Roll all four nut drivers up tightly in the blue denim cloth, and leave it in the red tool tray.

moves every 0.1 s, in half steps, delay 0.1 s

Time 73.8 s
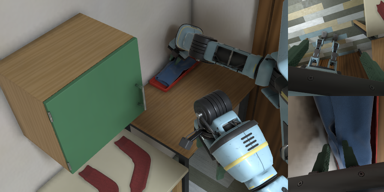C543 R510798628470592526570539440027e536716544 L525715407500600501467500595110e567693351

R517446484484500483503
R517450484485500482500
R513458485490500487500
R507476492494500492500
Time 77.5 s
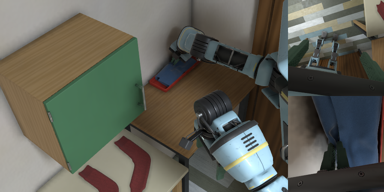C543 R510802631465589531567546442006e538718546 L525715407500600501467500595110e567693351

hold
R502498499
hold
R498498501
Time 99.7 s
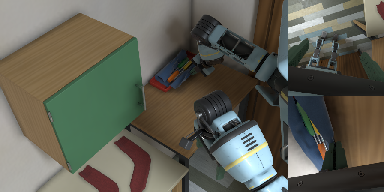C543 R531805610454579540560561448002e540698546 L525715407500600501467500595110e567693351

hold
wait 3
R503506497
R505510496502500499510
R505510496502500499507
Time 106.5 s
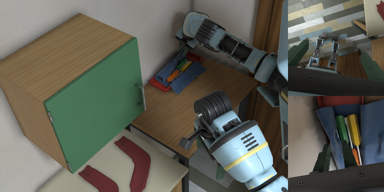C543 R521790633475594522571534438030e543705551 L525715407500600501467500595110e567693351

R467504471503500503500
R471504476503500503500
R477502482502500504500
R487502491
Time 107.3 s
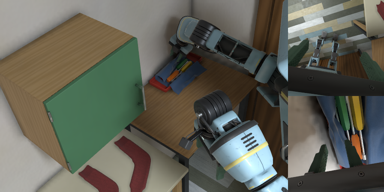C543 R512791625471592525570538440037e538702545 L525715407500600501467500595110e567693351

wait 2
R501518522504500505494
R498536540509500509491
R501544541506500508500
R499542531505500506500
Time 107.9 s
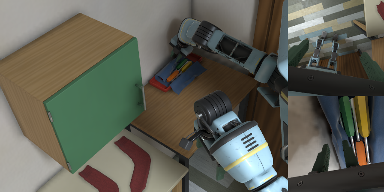C543 R511796631467590529568543441028e541706549 L525715407500600501467500595110e567693351

R498536516
R498530505
R500518500
hold
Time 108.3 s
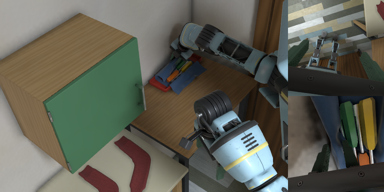C543 R511803634466589530567546442028e544713553 L525715407500600501467500595110e567693351

R500500500
hold
R500500500500500500495
R502504499497500499500
R503506497496500495495
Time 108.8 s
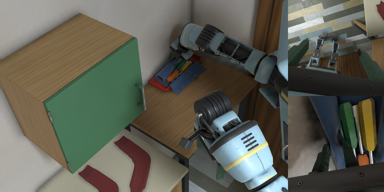C543 R511803634465589530567546442023e545714553 L525715407500600501467500595110e567693351

R503506497495500494500
R500504496495500494495
R503504497495500494500
R503504497495500494496
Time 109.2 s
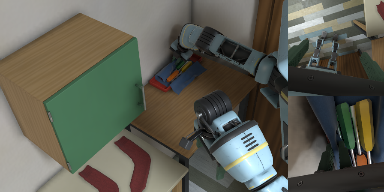C543 R512804633469591527569541440013e545716553 L525715407500600501467500595110e567693351

R505504498496500495500
R505504496497500497495
R505502496497500497500
R505502496
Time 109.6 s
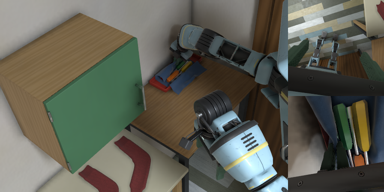C543 R513805633473593524570536439003e545718553 L525715407500600501467500595110e567693351

hold
hold
hold
hold
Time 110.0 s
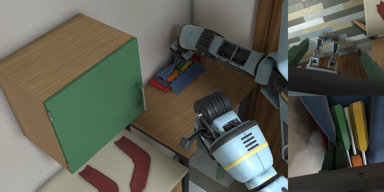C543 R513806632473594523571535439003e544718553 L525715407500600501467500595110e567693351

hold
hold
R499486498499500498500
R501474497497500497500
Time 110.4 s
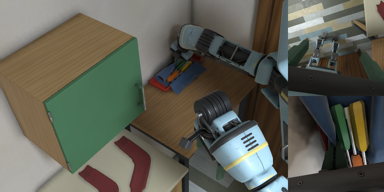C543 R513805632474594523571535439003e544718553 L525715407500600501467500595110e567693351

R504470494495500494500
R509472491493500490500
R509478487491500489500
R511484486488500488500
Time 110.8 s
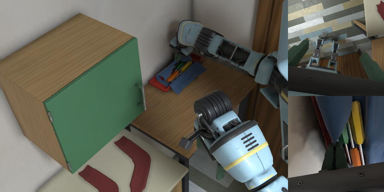C543 R515799630479596519573528437003e543715552 L525715407500600501467500595110e567693351

R508492490491500491500
hold
hold
hold
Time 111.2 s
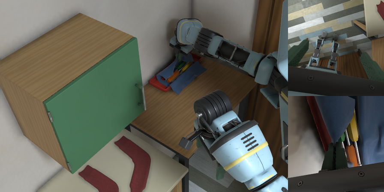C543 R516797629484598514574521436003e543715551 L525715407500600501467500595110e567693351

hold
hold
hold
hold
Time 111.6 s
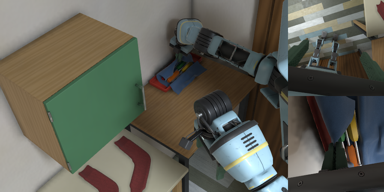C543 R516797629484598514574521436003e543715551 L525715407500600501467500595110e567693351

R500498500
R504500498497500499500
R509508491491500491500
R515512484489500485511
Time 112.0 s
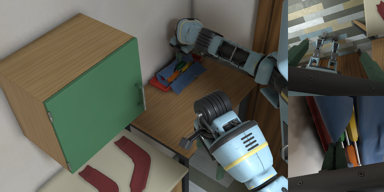C543 R517798628485598513574520436003e543715552 L525715407500600501467500595110e567693351

R515508484491500491500
R514500487497500497522
R514496487
R513494485500500500517
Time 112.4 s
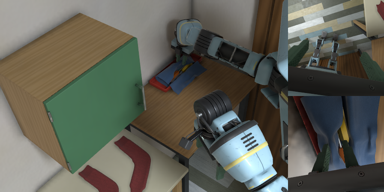C543 R520799625491599508575512435030e543717552 L525715407500600501467500595110e567693351

R514492487
R511484491
R510472498e498472495
R506462504501500502500e501468497
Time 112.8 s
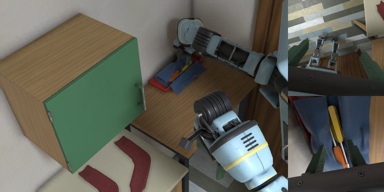C543 R523796623491599508575512435044e540712549 L525715407500600501467500595110e567693351

R504464505
R503472503503500501500
R501486502
hold
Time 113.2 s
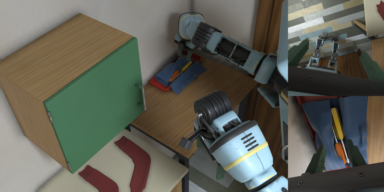C543 R524789624490599509575514435044e540706548 L525715407500600501467500595110e567693351

hold
hold
R492518510501500502492
R480538520502500505483
R477548528505500506500
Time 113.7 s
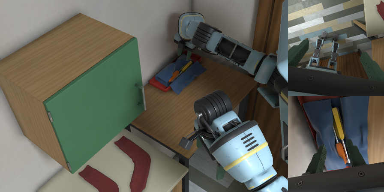C543 R523790625489599510575515435037e540708549 L525715407500600501467500595110e567693351

R475550527505500506497
R480546520504500505500
R488540512
R495532504
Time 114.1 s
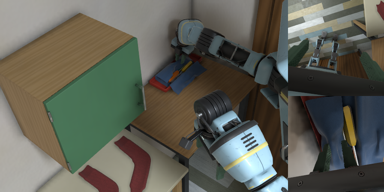C543 R518801630485598513574519436024e545718554 L525715407500600501467500595110e567693351

R499524503501500502500
R500512500
R500504500
hold
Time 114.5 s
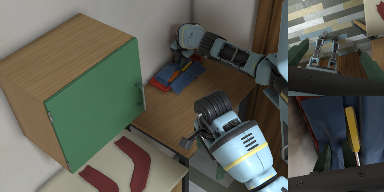C543 R517806631485598514574521436024e547723555 L525715407500600501467500595110e567693351

hold
hold
hold
R501500497498500496493
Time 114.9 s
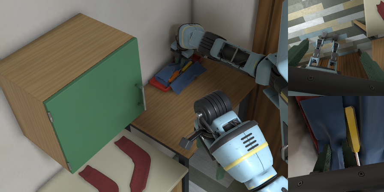C543 R517806631484598514574521436024e547723555 L525715407500600501467500595110e567693351

R505502496496500495490
R505502496496500495490
R505502496496500495493
R505502496
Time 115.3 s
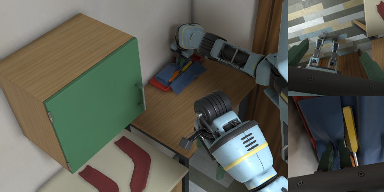C543 R518806630487599511575517436009e548724556 L525715407500600501467500595110e567693351

R506504495497500499500
R505504496499500498500
R505504496
hold
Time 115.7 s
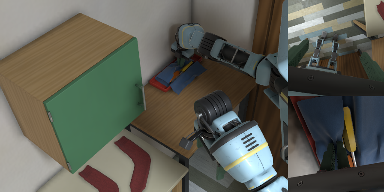C543 R519806629489599510575515436007e547724555 L525715407500600501467500595110e567693351

R502504499
R502502499
hold
R500498500
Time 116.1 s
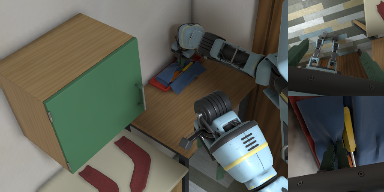C543 R519806629489599510575515436007e547723555 L525715407500600501467500595110e567693351

R500496500
hold
hold
hold
R505490496497500499500
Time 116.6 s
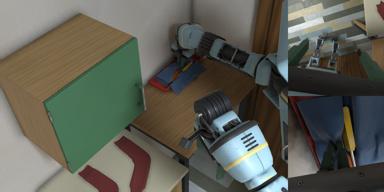C543 R519806629489599510575515435007e546722555 L525715407500600501467500595110e567693351

R507480492497500497500
R512484488
R516492486498500496500
R511498491
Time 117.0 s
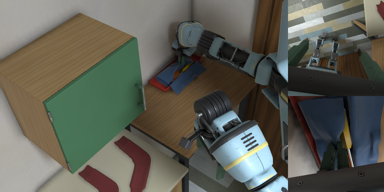C543 R521803627490599508575513435007e545719553 L525715407500600501467500595110e567693351

hold
hold
hold
hold
hold
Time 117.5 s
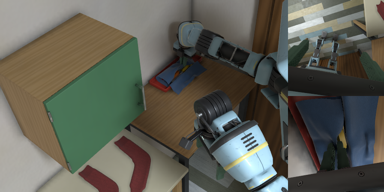C543 R522803626491599508575512435007e544718552 L525715407500600501467500595110e567693351

hold
R506500495
R509502491
R506506493
R504512498
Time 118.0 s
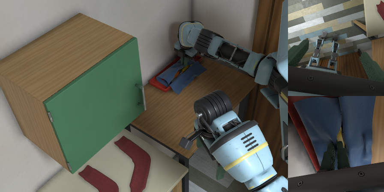C543 R523803625491599508575512435007e543717552 L525715407500600501467500595110e567693351

R501514502
R497512503500500500505
R498508501
R503504497500500500509
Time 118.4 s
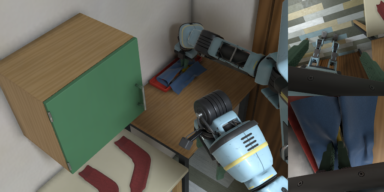C543 R523806625491599508575512435012e543718552 L525715407500600501467500595110e567693351

R505500496
R505498496500500500505
R505494496
R502488495500500500503
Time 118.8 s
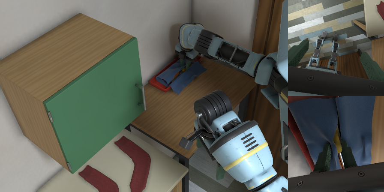C543 R524806624491599508575512435023e543718552 L525715407500600501467500595110e567693351

R505470491
R509454485
R509452472499500498500
R511458462
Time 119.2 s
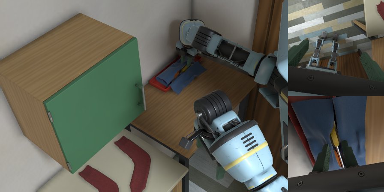C543 R526798621491599508575512435026e540712549 L525715407500600500467500595110e567693351

R511470460499500498500
R509480467
R505490482497500499500
hold
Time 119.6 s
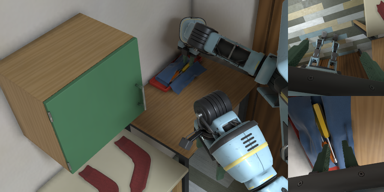C543 R528792614492599507575511435026e535703541 L525715407500600501467500595110e567693351

R501500502499500498500
hold
R499502498
R505518491503500503500
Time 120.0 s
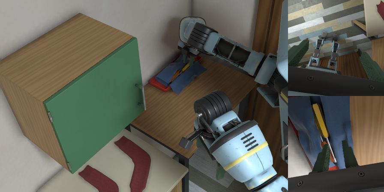C543 R528792614493600507575510435026e535702541 L525715407500600501467500595110e567693351

R511534486506500508500
R513540485509500509500
R513540485508500507500
R509534487505500506500
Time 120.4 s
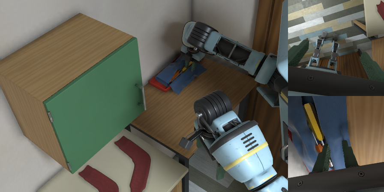C543 R530799611487599511575517436026e535701541 L525715407500600501467500595110e567693351

R508526490505500506500
R506516493
hold
R500500500
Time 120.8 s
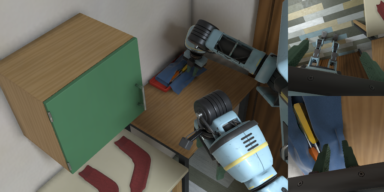C543 R531804609484598514574522436026e537700542 L525715407500600501467500595110e567693351

hold
R500502500499500498500
R501516497491500491500
R502530495486500484497
R504534498485500482500
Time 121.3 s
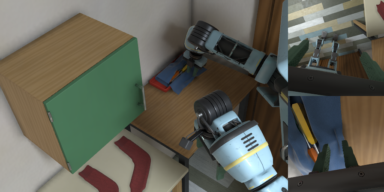C543 R531806608487598511575518436026e536703542 L525715407500600501467500595110e567693351

R504532498487500486500
R501526497491500491500
R502518499495502494500
R500510500
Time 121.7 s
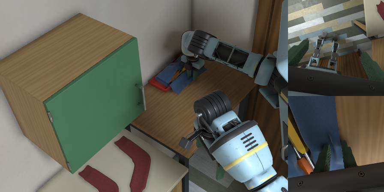C543 R532812608498600502576503435023e536713544 L525715407500600501467500595110e567693351

hold
R500500500
hold
R500500500500498500497
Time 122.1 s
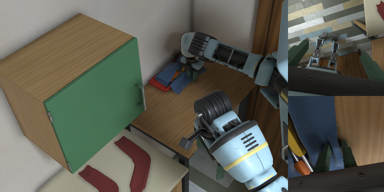C543 R532814608499600501575502434024e536714544 L525715407500600501467500595110e567693351

R498502501
R496502502500500500494
R497502503
R497502503500500500494
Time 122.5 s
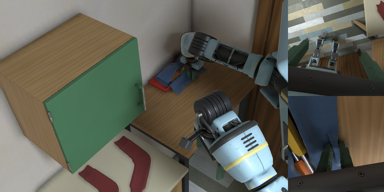C543 R532814608499600502576502435015e536715544 L525715407500600501467500595110e567693351

R495502504
R494502505500500500495
R494502505
R495502504
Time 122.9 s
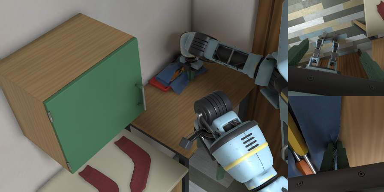C543 R531814609499600502576502435004e536715545 L525715407500600501467500595110e567693351

R497502503
hold
R500502500500500500490
hold
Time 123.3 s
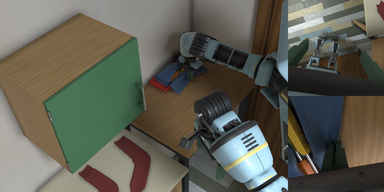C543 R530814610499600502576502435004e537716545 L525715407500600501467500595110e567693351

R498502501
hold
R500500500
R501498502
R499494503
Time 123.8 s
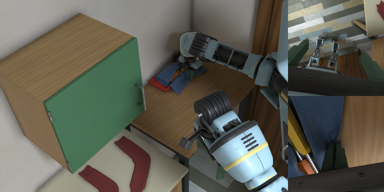C543 R530814610499600502576502435003e537716545 L525715407500600501467500595110e567693351

R498492501
hold
R500498500
hold
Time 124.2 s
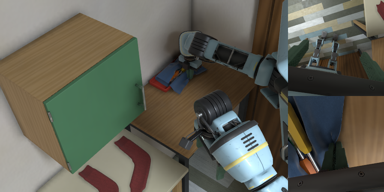C543 R530812610499600502576502435003e536715545 L525715407500600501467500595110e567693351

hold
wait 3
R502488499
R501472497
R499460498
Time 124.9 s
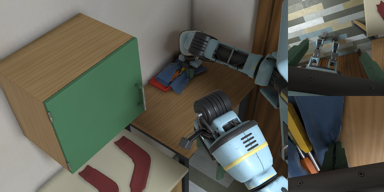C543 R530810610499600502576502435003e536715544 L525715407500600501467500595110e567693351

R496454502501500502500
R489454509502500504500
R481458517502500504500
R470468527503500503500
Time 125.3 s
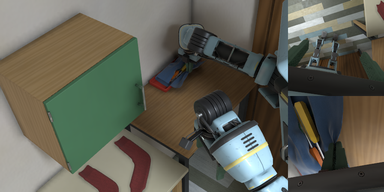C543 R528801611497600503576504435003e535708542 L525715407500600501467500595110e567693351

R463480534504500505500
R460494538
R460508538502500505500
R466520531
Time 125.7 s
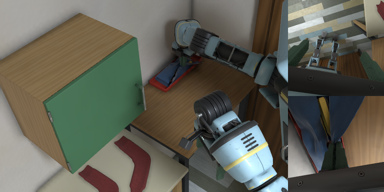C543 R520797618495600505576507435003e537711546 L525715407500600501467500595110e567693351

R473524523503500503500
R483520516503500503500
R490514511
R494506505501500502500
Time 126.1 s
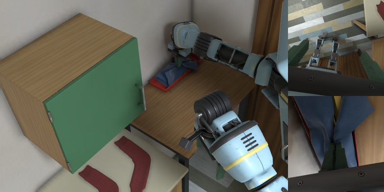C543 R515801623493600507575510435003e542719551 L525715407500600501467500595110e567693351

R498502501501500502500
hold
hold
hold
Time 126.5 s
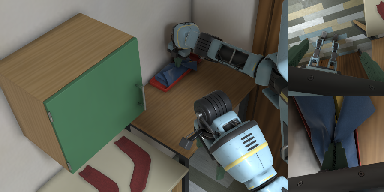C543 R515802624492599507575511435003e542720551 L525715407500600501467500595110e567693351

hold
hold
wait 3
R495502504501500502500
R491502509503500503500
